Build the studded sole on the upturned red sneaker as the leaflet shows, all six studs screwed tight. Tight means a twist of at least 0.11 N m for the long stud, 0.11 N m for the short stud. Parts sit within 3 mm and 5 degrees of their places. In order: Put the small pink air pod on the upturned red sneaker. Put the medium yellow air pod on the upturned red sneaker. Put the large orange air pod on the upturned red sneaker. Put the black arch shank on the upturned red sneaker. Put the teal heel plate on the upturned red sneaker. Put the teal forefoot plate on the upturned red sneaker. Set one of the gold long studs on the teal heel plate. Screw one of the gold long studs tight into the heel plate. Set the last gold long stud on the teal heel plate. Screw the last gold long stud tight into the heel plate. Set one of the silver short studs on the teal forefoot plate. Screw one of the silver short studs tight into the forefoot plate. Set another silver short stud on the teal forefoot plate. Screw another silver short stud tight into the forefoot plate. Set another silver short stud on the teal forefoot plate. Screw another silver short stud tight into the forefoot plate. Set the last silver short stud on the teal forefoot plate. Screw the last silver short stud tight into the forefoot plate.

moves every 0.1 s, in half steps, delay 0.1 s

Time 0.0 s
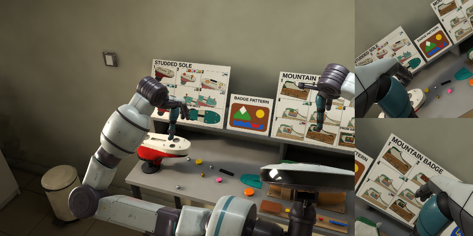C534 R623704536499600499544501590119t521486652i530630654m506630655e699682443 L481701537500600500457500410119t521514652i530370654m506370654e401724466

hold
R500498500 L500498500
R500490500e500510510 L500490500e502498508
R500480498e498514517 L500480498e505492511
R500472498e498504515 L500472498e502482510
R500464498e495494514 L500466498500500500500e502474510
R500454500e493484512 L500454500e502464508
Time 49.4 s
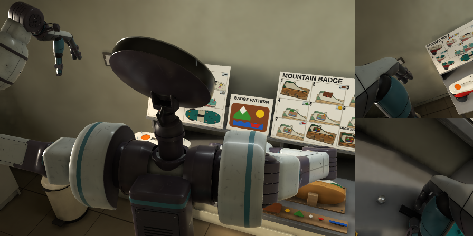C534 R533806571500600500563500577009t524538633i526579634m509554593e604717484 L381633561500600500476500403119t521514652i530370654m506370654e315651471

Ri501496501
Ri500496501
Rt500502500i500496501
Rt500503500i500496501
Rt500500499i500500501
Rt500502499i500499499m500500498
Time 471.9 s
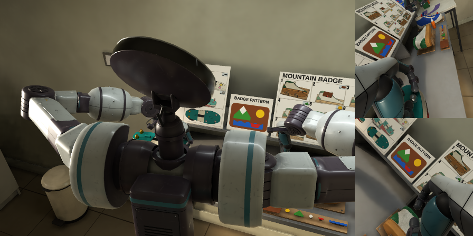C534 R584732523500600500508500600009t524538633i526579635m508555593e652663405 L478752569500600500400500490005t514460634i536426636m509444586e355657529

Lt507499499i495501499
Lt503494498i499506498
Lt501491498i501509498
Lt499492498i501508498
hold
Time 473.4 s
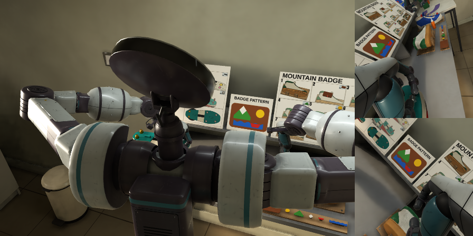C534 R584732523500600500508500600009t524538633i526579635m508555593e652663405 L478751569500600500400500490000t514456634i536432636m509444586e355657529

Lt499503499i501495500
Lt505506499i495494500
Lt511506500i490494500
Lt512505500i489496500
Lt509501500i493500500
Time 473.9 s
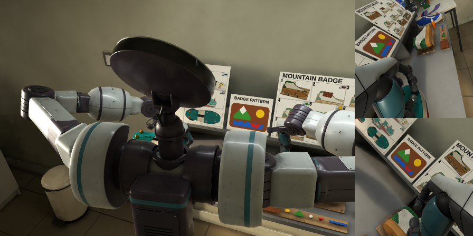C534 R584732523500600500508500600009t524538633i526579635m508555593e652663405 L478752569500600500400500490006t517461633i534425636m509444586e355657529

Lt504496499i497504499
Lt502492498i501508498
Lt501491498i501508498
Lt499493498i501506498
Lt498493498i501506498
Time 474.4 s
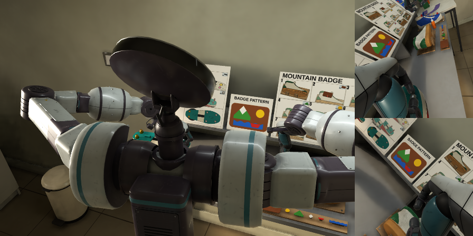C534 R584732523500600500508500600009t524538633i526579635m508555593e652663405 L478752569500600500400500490003t525460633i527428635m509444586e355657529

Lt497493498i502507498
Lt496492497i503507497
Lt495492497i504508497
Lt495491497i504508497
Lt496490498i503508497
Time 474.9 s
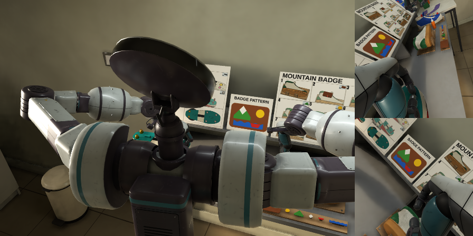C534 R584732523500600500508500600009t524538633i526579635m508555593e652663405 L478752569500600500401500490002t521458634i530428636m509444586e355657529

Lt497490498i502508497
Lt498490497i500508497
Lt494498499i503501499
Lt493501499i504498499
Lt496502499i503497500
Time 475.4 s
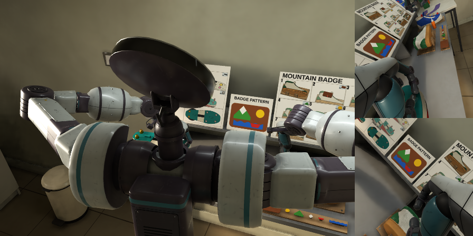C534 R584732523500600500508500600009t524538633i526579635m508555593e652663405 L478752569500600500401500490000t515456635i536431636m509444586e355657529

Lt502505499i498494500
Lt509506500i492494500
Lt512505500i488495500
Lt510502500i491498500
Lt506498499i496502499
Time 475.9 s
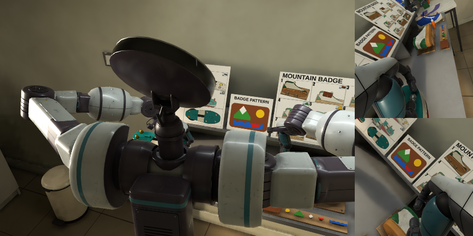C534 R584732523500600500508500600009t524538633i526579635m508555593e652663405 L478752569500600500400500490008t519462634i531424636m509444586e355657529

Lt503493498i500507498
Lt501491498i501509498
Lt499493499
L500500500i501507498
Lt498492497i502507497
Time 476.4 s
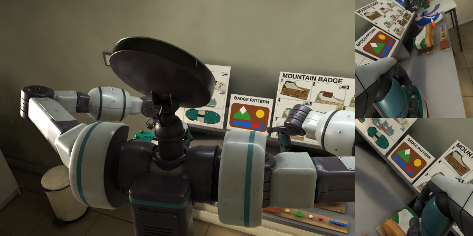C534 R584732523500600500508500600009t524538633i526579635m508555593e652663405 L478752569500600500400500490004t525460634i527427636m509444586e355657529

Lt496492497i503508497
Lt495491497i504508497
Lt495491497i504509497
Lt496490497i503508497
Lt496490497i501508497
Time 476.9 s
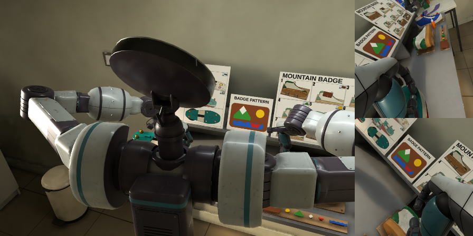C534 R584732523500600500508500600009t524538633i526579635m508555593e652663405 L478752569500600500400500490002t521458634i532429636m509444586e355657529

Lt497490497i500508497
Lt494497499i502501499
Lt493500499i504499499
Lt495501499i504497499
Lt500504499i500495500
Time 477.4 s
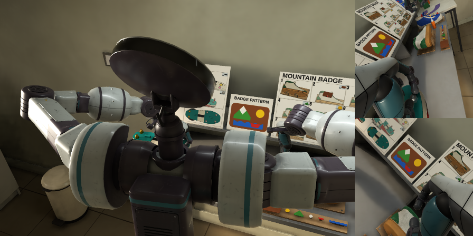C534 R584732523500600500508500600009t524538633i526579635m508555593e652663405 L478752569500600500401500490000t513456634i537431636m509444586e355657529

Lt507506500i494494500
Lt512505500i490494500
Lt512504500i490496500
Lt507500500i494501500
Lt503495499i498506499
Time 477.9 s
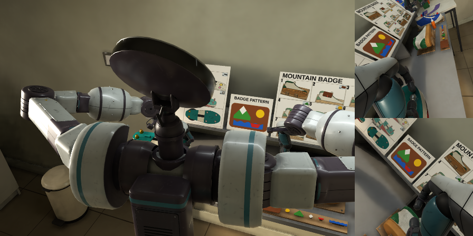C534 R584732523500600500508500600009t524538633i526579635m508555593e652663405 L478752569500600500400500490009t522462634i529423635m509444586e355657529

Lt501491498i500509498
Lt500492498i501508498
Lt499493498i501507498
Li502507497
Lt497492497i503507497
Lt496492497i504508497
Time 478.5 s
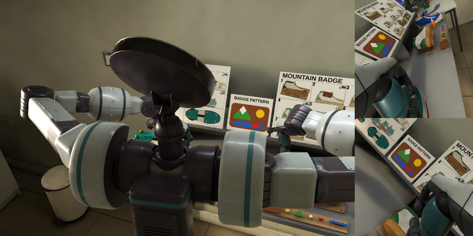C534 R584732523500600500508500600009t524538633i526579635m508555593e652663405 L478751569500600500400500490004t524460634i527427636m509444586e355657529

Lt495491497i504508497
Lt495490497i503508497
Lt496490497i502508497
Lt497490497i501508497
Lt495496499i502502499
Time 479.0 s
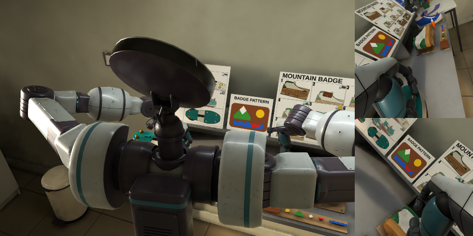C534 R584732523500600500508500600009t524538633i526579635m508555593e652663405 L478752569500600500401500490000t518457634i535430636m509444586e355657529

Lt493498499i503500499
Lt494501499i504498499
Lt498503499i502496500
Lt504506500i497494500
Lt510506500i491494500
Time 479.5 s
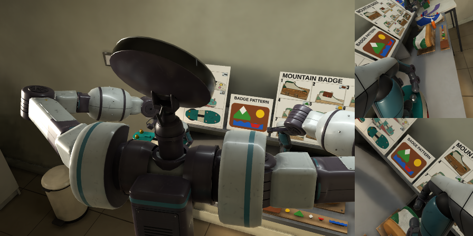C534 R584732523500600500508500600009t524538633i526579635m508555593e652663405 L478752569500600500400500490001t511458633i539428635m509444586e355657529

Lt512504500i488495500
Lt510501500i492499500
Lt505497499i496504499
Lt502493499i500508499
Lt501491498i501509498
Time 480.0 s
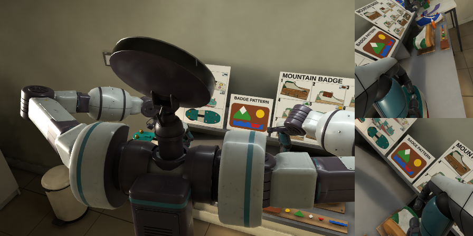C534 R584732523500600500508500600009t524538633i526579635m508555593e652663405 L478752569500600500400500490006t525461633i527426635m509444586e355657529

Lt499493498
Lt498493498
Lt497492497i502507497
Lt496492497i503508497
Lt496491497i505508497
Lt496490497i505509497
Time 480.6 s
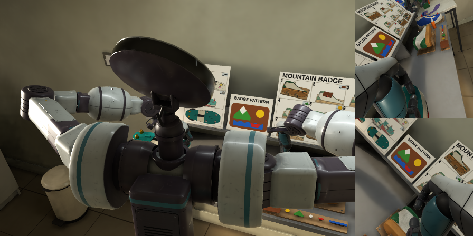C534 R584732523500600500508500600009t524538633i526579635m508555593e652663405 L478751569500600500400500490003t523459634i528427636m509444586e355657529

Lt496490497
Lt496490497i501508497
Lt497490497
Lt494498499i502501500
Lt494500499i504498500
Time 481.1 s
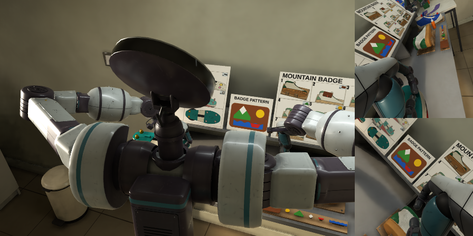C534 R584732523500600500508500600009t524538633i526579635m508555593e652663405 L478752569500600500401500490000t516457635i535431636m509444586e355657529

Lt495501499
Lt501505500i500495500
L500500500t508506500i493494500
Lt512505500i488494500
Lt511503499i490497499
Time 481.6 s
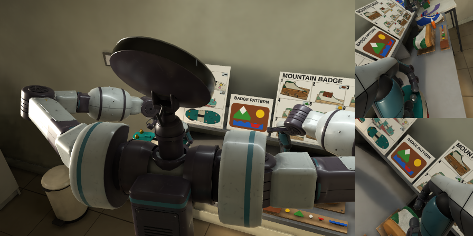C534 R584732523500600500508500600009t524538633i526579635m508555593e652663405 L478752569500600500400500490005t514460634i536426636m509444586e355657529

Lt507499499i495502499
Lt503494499i499506499
Lt501491498i501509498
Lt499492498i501508498
Lt499493498
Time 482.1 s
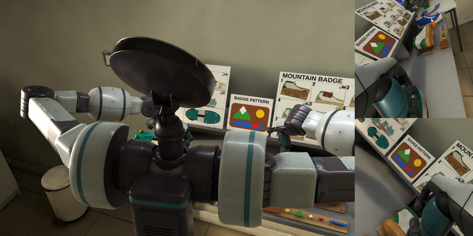C534 R584732523500600500508500600009t524538633i526579635m508555593e652663405 L478752569500600500400500490004t525460633i527427636m509444586e355657529

hold
Lt498493498i502507497
hold
Lt497492497i503507497
hold
Lt497492497i502508497
hold
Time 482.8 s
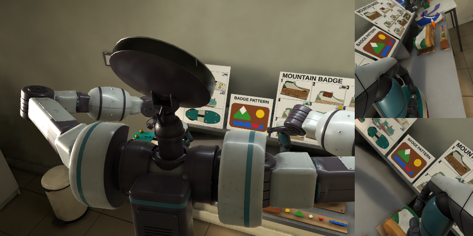C534 R584732523500600500508500600009t524538633i526579635m508555593e652663405 L478752569500600500400500490003t522459634i529428636m509444586e355657529

Lt497499499i501501499
Lt496502499i502497499
Lt497503499i503496499
Lt500504500i501496500
Lt503503500i498497500
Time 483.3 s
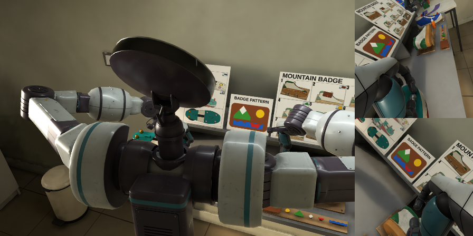C534 R584732523500600500508500600009t524538633i526579635m508555593e652663405 L478752569500600500400500490006t518461633i532425636m509444586e355657529

Lt505502500i495498500
Lt506501500i495499500
Lt504499500i497501500
Lt502495499i499505499
Lt501492498i501508498
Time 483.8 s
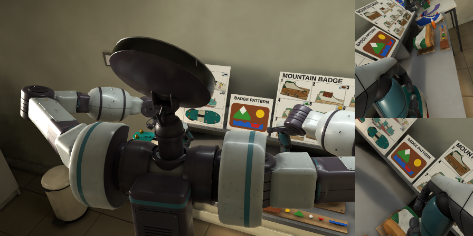C534 R584732523500600500508500600009t524538633i526579635m508555593e652663405 L478752569500600500400500490008t525463633i527424636m509444586e355657529

Lt501491498i501509498
Lt499493498
Lt499493498
hold
hold
Lt498493497
Li502507497
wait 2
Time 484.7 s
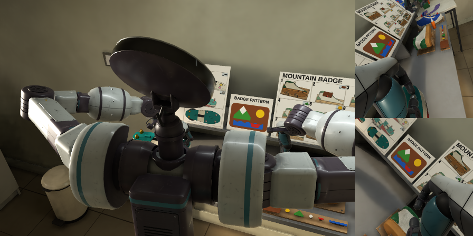C534 R584732523500600500508500600009t524538633i526579635m508555593e652663405 L478752569500600500400500490004t524460634i527427636m509444586e355657529

hold
Lt498501499i501499499
Lt498503499i502496499
Li501496499
Lt500503500i499497500
L500498500t502502500i498498500
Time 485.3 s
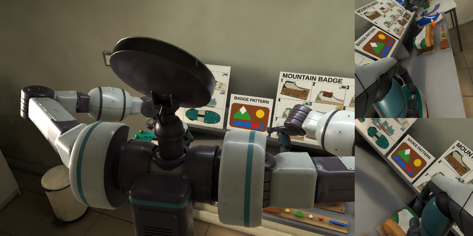C534 R584732523500600500508500600009t524538633i526579635m508555593e652663405 L478752569500600500400500490008t522462633i529424635m509444586e355657529

Lt503501500i498499500
Li498500500
Lt501497500i499504500
Lt501493499i501508499
Lt501490498i502509498
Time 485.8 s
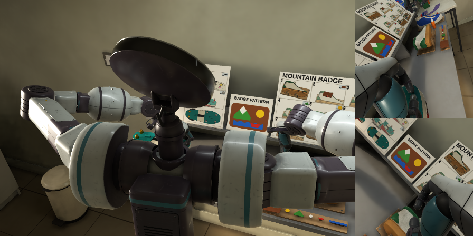C534 R584732523500600500508500600009t524538633i526579635m508555593e652663405 L478752569500600500400500490007t525462633i526425635m509444586e355657529

Lt499493499i501507498
Lt499493498
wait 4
Lt499493498
Li502507497
hold
Lt499500499i501500499
Lt498503499i500497499
Lt498504499i500496499
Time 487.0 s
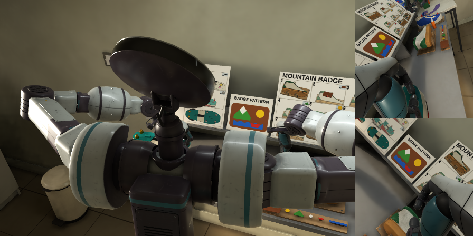C534 R584732523500600500508500600009t524538633i526579635m508555593e652663405 L478751569500600500400500490004t524459634i528427636m509444586e355657529

Lt500503500
L500498500t501502500i499498500
Lt502501500
hold
Lt501499500i500502500
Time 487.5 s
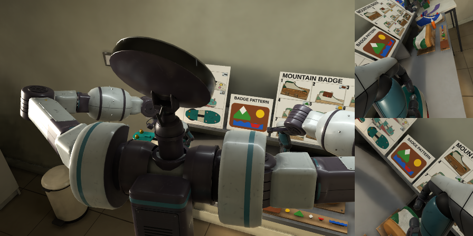C534 R584732523500600500508500600009t524538633i526579635m508555593e652663405 L478751569500600500400500490010t524463633i527423635m509444586e355657529

Lt501494499i501506499
Lt501491498i501509498
Lt499491498i501509498
hold
hold
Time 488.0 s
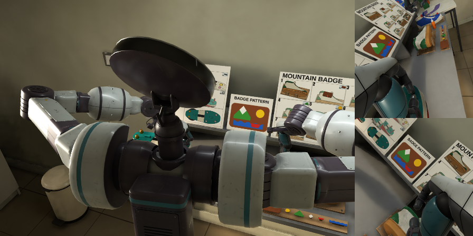C534 R584732523500600500508500600009t524538633i526579635m508555593e652663405 L478751569500600500400500490004t525460634i527427636m509444586e355657529

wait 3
Lt499493497
hold
hold
Lt499499499i500501499
Lt499502499i501498499
Lt499503499i501496499
L500500500
L500498500t500502500i499497500
Lt501501500
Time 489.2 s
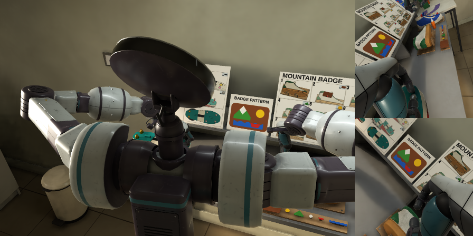C534 R584732523500600500508500600009t524538633i526579635m508555593e652663405 L478751569500600500400500490008t524462633i528424635m509444586e355657529

hold
Lt501500500i499501500
Lt501496500i500505500
Lt501492499i501508499
Lt501491498i501509498
Lt499493498i501507498
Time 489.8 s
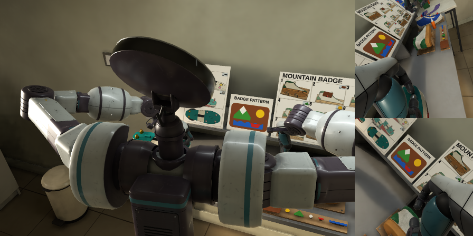C534 R584732523500600500508500600009t524538633i526579635m508555593e652663405 L478751569500600500400500490004t525460633i527426635m509444586e355657529

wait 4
Lt499493497
hold
hold
hold
Lt499501499i500500499
Lt499503499i501497499
Lt499504499i501496499
Li500496500
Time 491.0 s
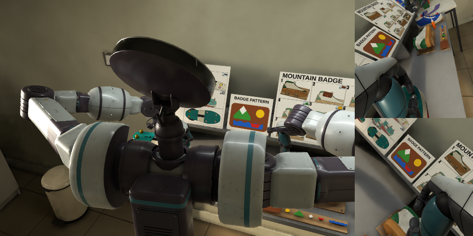C534 R584732523500600500508500600009t524538633i526579635m508555593e652663405 L478751569500600500400500490006t524461633i527425635m509444586e355657529

Lt501502500i499498500
hold
Lt501500500i499501500
Lt501498500i500503500
Lt501493499i501507499
Lt501491498i502509498
Lt499492498i501508498
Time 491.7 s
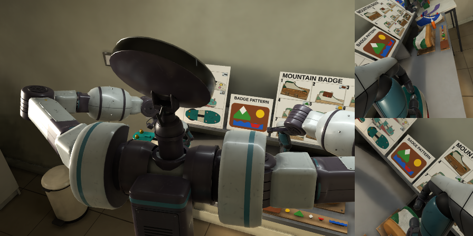C534 R584732523500600500508500600009t524538633i526579635m508555593e652663405 L478751569500600500400500490006t525461633i527426635m509444586e355657529

Lt499493498
hold
hold
hold
Lt499494498
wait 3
Lt500495498i501504498
Lt499499499i500500499
Lt499504500i500496500
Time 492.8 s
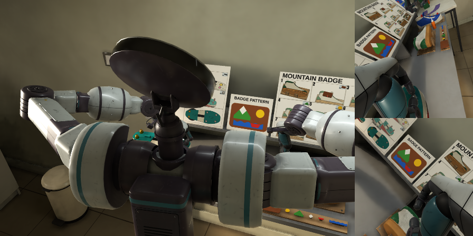C534 R584732523500600500508500600009t524538633i526579635m508555593e652663405 L478751569500600500401500490001t525458633i527428636m509444586e355657529

Lt499505500i500494500
hold
hold
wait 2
Lm500500501
Li499499500m500501505
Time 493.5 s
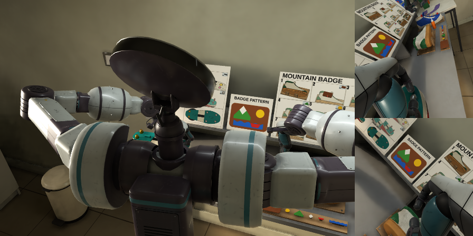C534 R584732523500600500508500600009t524538633i526579635m508555593e652663405 L478751569500600500400500490009t524463633i527422635m509444586e355657529

Li499498500m500501506
L500500500498496501500m500501505
L499500503498480501500t501501500i500498500
L497500504499460503500e489496492
L497500499501450502500e482514485
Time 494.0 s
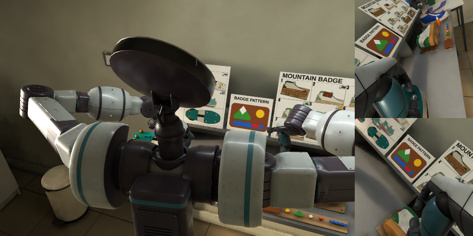C534 R584732523500600500508500600009t524538633i526579635m508555593e652663405 L478751570500600499402499480010t524463633i526420636m509445593e355656529

L498500496500448500500
L499498498502446499500
L497502499501448502500
L500506500503466501500
L501510502
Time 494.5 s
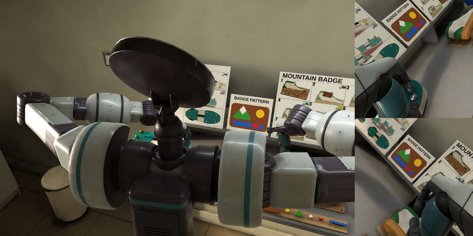C534 R584732523500600500508500600009t524538633i526579635m508555593e652663405 L477751569500600499422499437011t525464633i526419636m509445593e351661526

L500510500
hold
L500500500500500500500
hold
Lt500498500i500502500
Lt499495500i500505500
Li500505500
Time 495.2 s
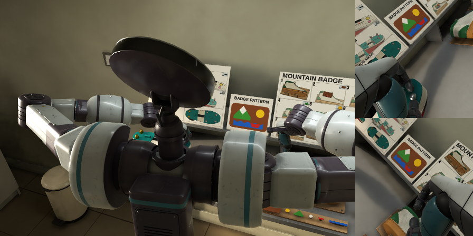C534 R584732523500600500508500600009t524538633i526579635m508555593e652663405 L477753570500600499424499435011t525464633i526420636m509445593e351663526

Li501505500
Lt500502500i501505500
Lt500503500i500505500
Lt500498499i500503499
Lt501490496i501508495m500500497
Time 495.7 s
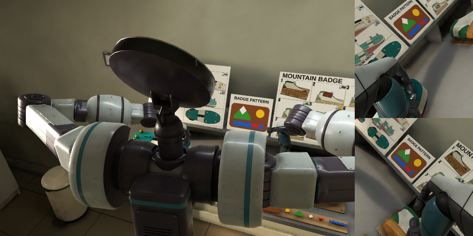C534 R584732523500600500508500600009t524538633i526579635m508555593e652663405 L478753570500600500424500435005t524462633i527427636m509445593e351663526

Lt502483492i503514491m500501496
Lt502482491i503516490
Lt503481491i504518490m500500496
Lm500500496
Lm500500496
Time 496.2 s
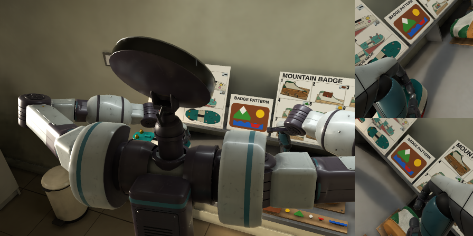C534 R584732523500600500508500600009t524538633i526579635m508555593e652663405 L477753570500600499424499435002t524460633i527428635m509446589e351663526

Lm500500496
hold
Lm500500496
L499502498500502500500
L500502500500512500500m500499497
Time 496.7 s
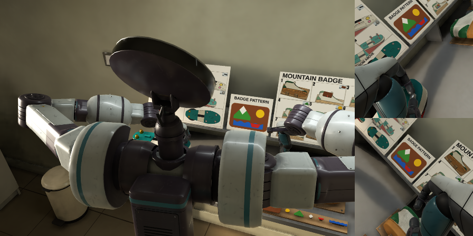C534 R584732523500600500508500600009t524538633i526579635m508555593e652663405 L478753570500600499424499435002t524460633i527428635m509446582e351663526

L502502499500524500500
L502502499500530500500
L502502499500532500500e507476508
L500502500499532498500
L500502500499532498500
